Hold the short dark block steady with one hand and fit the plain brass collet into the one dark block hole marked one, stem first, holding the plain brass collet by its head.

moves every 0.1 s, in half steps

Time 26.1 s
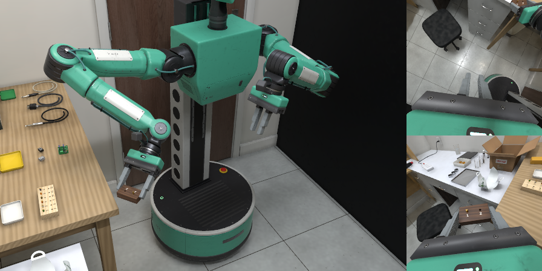C535 R453713471463553424410501543070e397638540 L551674502473593475431500573019e619666579

R421512525500538500500
R424512526501538502500
R424514530501538502500
R425516534500538500500
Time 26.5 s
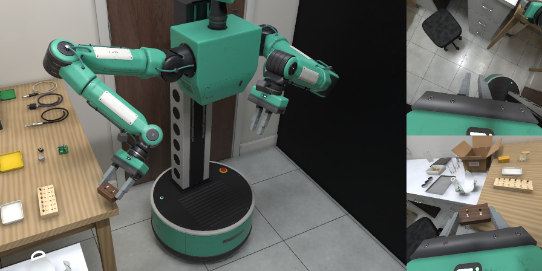C535 R436716476443553437426500567070e397635542 L551674502473593475431500573019e619666579

R426516536500538500500
R428518539500538500500e503494501
R432522540500536500500
R446524536500530500500
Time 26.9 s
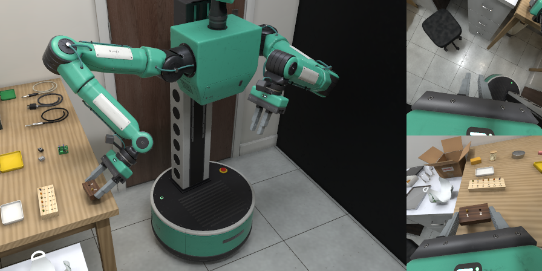C535 R420721484429553454446501584070e397632543 L551674502473593475431500573019e619666579

R460522528501524502500
R478518520501518502500
R490514513500512500500
R496510506
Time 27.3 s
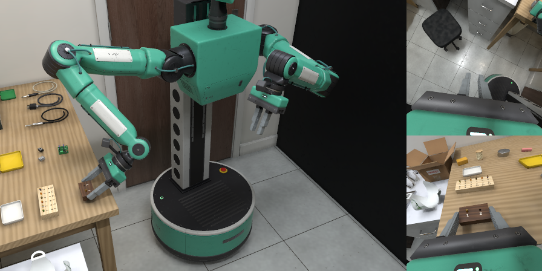C535 R416725487424553463457500590070e396635542 L551674502473593475431500573019e619666579

R499508503
R501508502500500500500
R501506502
R499502503
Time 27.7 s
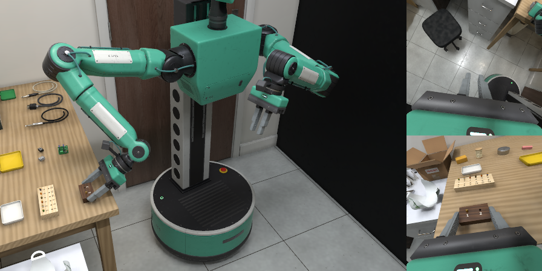C535 R416727487424553463457500590070e396638541 L551674502473593475431500573019e619666579

R500500504
R502500504
hold
hold
R501498502
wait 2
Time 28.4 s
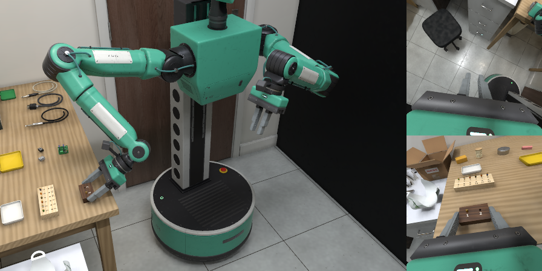C535 R416727487423553463457500590070e396638541 L551674502473593475431500573019e619666579

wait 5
R501498502500500500522
hold
hold
hold
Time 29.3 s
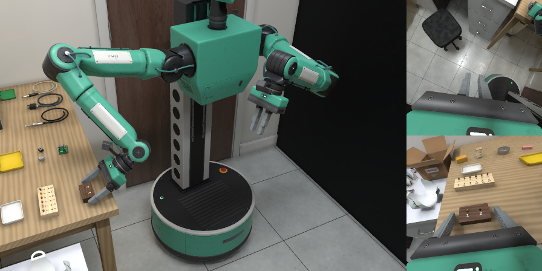C535 R416727487423553463457500590092e396638541 L551674502473593475431500573019e619666579

R502494504
R508486508
R518474512
R531454517
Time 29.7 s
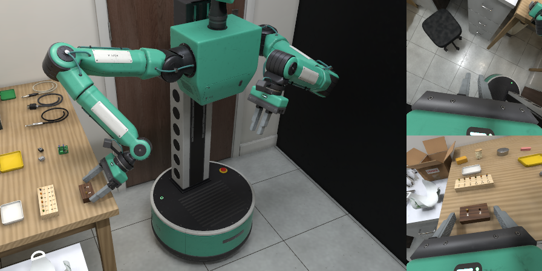C535 R418725488423553463457500590092e396637541 L551674502473593475431500573019e619666579

R539440520
R542432521
R537434521
R526450515
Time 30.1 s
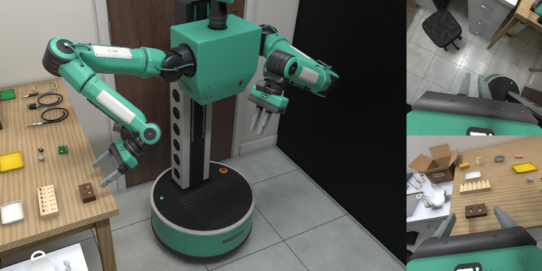C535 R426712492424553463456500590092e396634544 L551674502473593475431500573019e619666579

R515470509
R507484506
hold
hold
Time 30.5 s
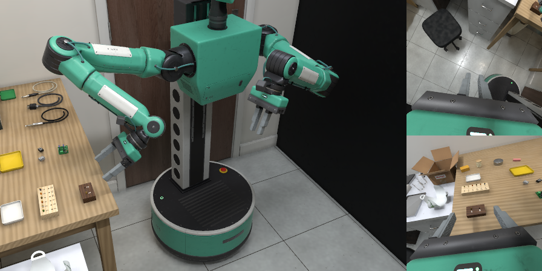C535 R428708493424553463456500590092e396633544 L551674502473593475431500573019e619666579

hold
hold
hold
hold
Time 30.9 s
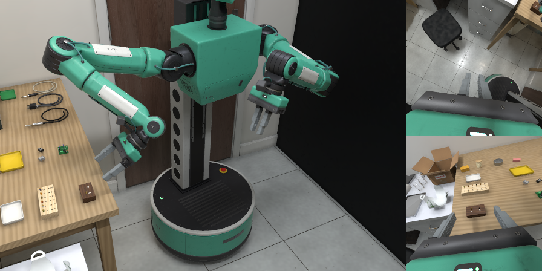C535 R428708493423553463457500590092e396633544 L551674502473593475431500573019e619666579

hold
hold
hold
hold
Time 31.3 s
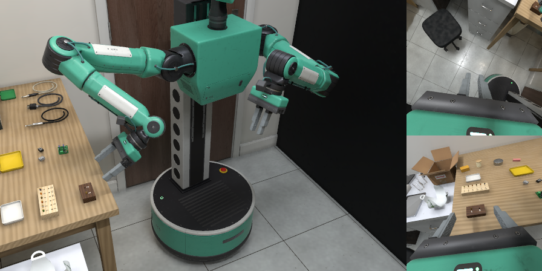C535 R428708493423553463457500590092e396633544 L551674502473593475431500573019e619666579

done
